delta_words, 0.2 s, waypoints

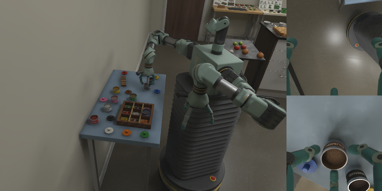R 66 862 1407, 0 100 0, -3 0 100, 61, tips 0 -38 146, 34 19 146, -33 19 146. L 259 643 763, 0 100 0, -29 0 96, 142, tips 0 82 147, 71 -41 147, -71 -41 147. Base. Camera 908, 2 57 82, 100 -4 0

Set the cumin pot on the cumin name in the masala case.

R close 8t500504500i496498500m504498500 L right 0 tipaway 0
